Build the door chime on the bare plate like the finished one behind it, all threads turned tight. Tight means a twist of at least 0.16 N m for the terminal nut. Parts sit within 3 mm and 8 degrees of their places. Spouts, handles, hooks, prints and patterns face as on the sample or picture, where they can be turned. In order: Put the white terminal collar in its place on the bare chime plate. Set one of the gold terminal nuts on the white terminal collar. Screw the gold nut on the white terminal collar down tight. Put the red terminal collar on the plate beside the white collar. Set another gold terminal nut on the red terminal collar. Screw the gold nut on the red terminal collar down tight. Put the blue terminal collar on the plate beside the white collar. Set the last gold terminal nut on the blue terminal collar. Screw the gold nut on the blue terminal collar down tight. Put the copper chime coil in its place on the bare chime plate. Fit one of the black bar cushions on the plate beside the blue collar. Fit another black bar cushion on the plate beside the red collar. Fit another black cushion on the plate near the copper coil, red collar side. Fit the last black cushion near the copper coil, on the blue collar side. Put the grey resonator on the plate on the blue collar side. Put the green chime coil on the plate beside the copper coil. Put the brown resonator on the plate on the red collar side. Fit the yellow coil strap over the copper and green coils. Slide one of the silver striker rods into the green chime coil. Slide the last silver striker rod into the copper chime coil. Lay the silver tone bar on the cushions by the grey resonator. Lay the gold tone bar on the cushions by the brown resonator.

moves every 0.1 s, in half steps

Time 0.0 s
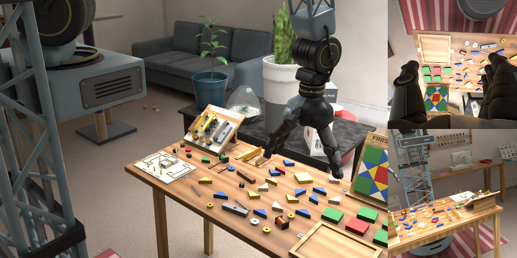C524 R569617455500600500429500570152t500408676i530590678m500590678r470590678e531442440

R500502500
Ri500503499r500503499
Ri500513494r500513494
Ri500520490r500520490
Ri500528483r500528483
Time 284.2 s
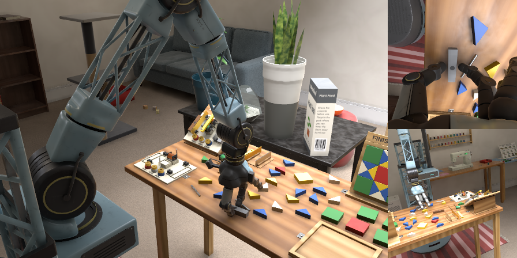C524 R530682494503600505557495582027t500473676i530624657m500524678r470625657e488512459

hold
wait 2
R500504500t500504500m500496500
Rt500505500m500495500
Rt500505500m500495500
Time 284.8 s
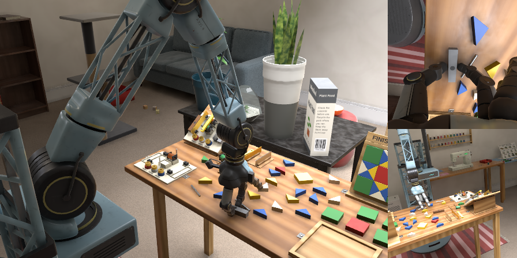C524 R530682494503600505557495582021t500477676i530624657m500521678r470625657e488512459

Rt500505500m500495500
Rt500505500m500495500
Rt500502500m500497499
Rt500503498i500495504m500494497r500494505
R500504500i500493506r500493506
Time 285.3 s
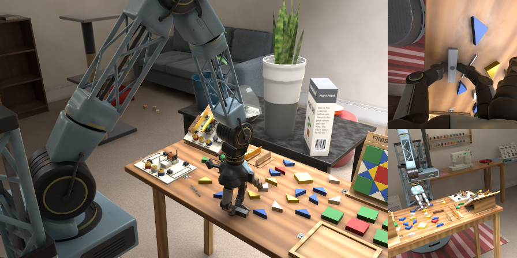C524 R530682494503600505557495582017t500479676i530624657m500519679r470624657e488512459

Rt500505498i500492506m500492497r500492506
R500504500i500492506m500493498r500492506
Ri500492506r500492506
R500504500i500493505r500492505
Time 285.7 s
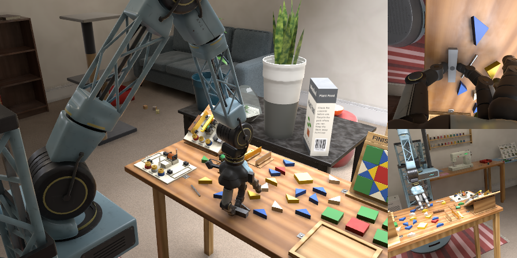C524 R530683494503600504557495582016t500479676i530614665m500518678r470615665e488512459

Ri500493505r500493505
hold
hold
hold
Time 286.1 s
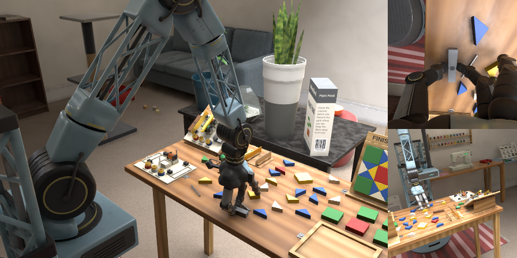C524 R530683494503600504557495582016t500479676i530607671m500518678r470607671e488512459

hold
Re494490484
Re498492479
Re500492476
hold
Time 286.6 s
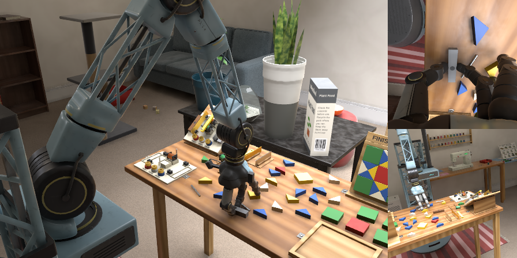C524 R530683494503600504557495582016t500479676i530606671m500518678r470606671e490512457

R500502500
R500496500
R500492500
R495480507
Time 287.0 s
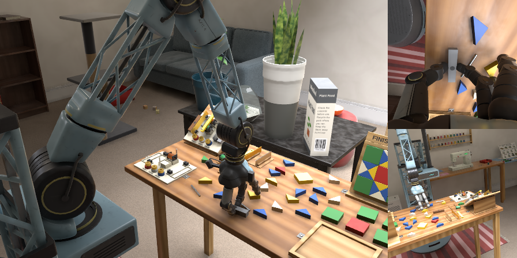C524 R530682493503600505557495582016t500479676i530606671m500518678r470606671e489511456

R488470517
R477468532500514500500
R467478545500536500500
R457492558499554502500e447484536
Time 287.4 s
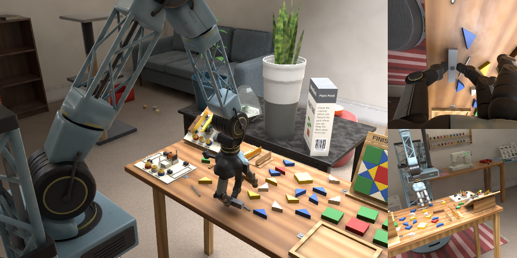C524 R526676499503600504565495576016t500479676i530606671m500518678r470606671e482508459

R452498564499560502500e452488534
R449498565500560500500e458490530
R448498569500558500500e459490528
R446498572500558500500e461492529
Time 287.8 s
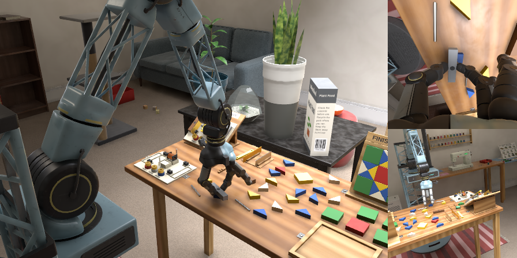C524 R516675512504600502590495543016t500479676i530606671m500518678r470606671e476508467

R446500572500558500500e458496532
R446500572500558500500e451496537
R444500572500558500500e444498543
R445502576502560501500
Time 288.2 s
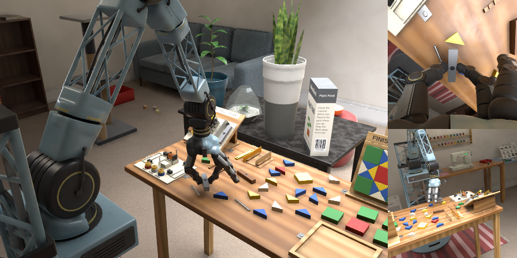C524 R506674526505600500600495504016t500479676i530606671m500518678r470606671e467509477

R443504575502562501500
R442504577500564500500
R440504581500568500500
R441504579500568500500
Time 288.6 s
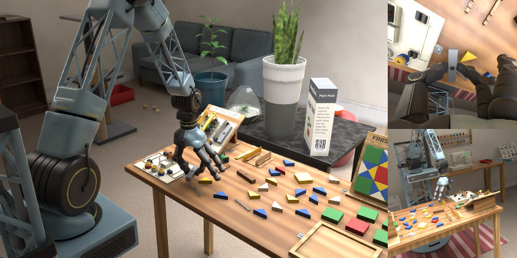C524 R494675542505600498591495460016t500479676i530606671m500518678r470606671e456512489

R451506566500564500500
R460508552500552500500
R470516537502530501500
R482520527
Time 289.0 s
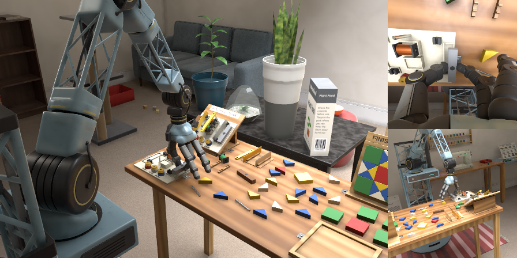C524 R485676553504600496571495430016t500479676i530606671m500518678r470606671e447516498

R493516512
hold
R500502500
hold
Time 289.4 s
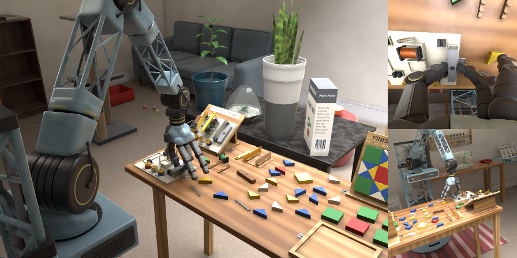C524 R484678555503600497571495430016t500479676i530606671m500518678r470606671e447517500

hold
R503504499
R503508497
R503510497
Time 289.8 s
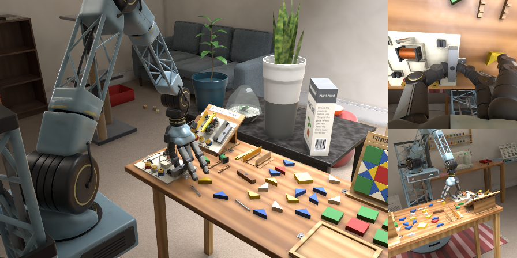C524 R484679555503600497571495430016t500479676i530606671m500518678r470606671e447517500

R503510499500502500500
R502512501
R500514500
R500512500
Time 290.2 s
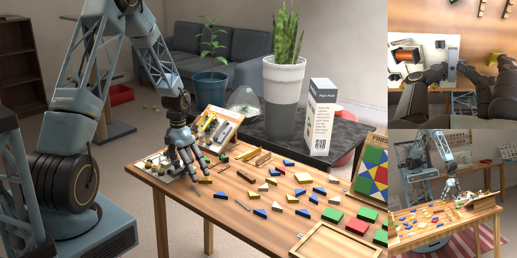C524 R485681555503600497570495429016t500479676i530606671m500518678r470606671e448518501

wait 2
R500502500t500503500i500499500m500495499
Rt500501500i500499500m500499500
Rt500499500i500501500m500501500
Ri500501500
Rt500499500m500501500
